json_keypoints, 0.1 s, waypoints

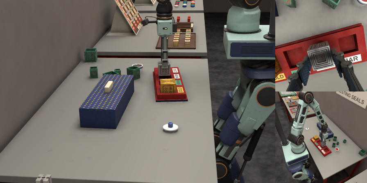R 350 55 94, 1 0 -100, 13 -99 0, 49. Base. Camera 219 1778 614, 13 -93 -35, -99 -13 -3
{"arm": {"points": [349.1, 54.3, 214.2, 345.3, 88.9, 94.3, 354.3, 20.5, 94.1]}, "base": [0.0, 0.0, 0.000]}

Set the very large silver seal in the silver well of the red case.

{"arm": {"points": [344.7, 55.7, 206.2, 341.9, 85.8, 86.3, 349.2, 26.5, 86.1]}, "base": [0.2, 0.1, 0.000]}
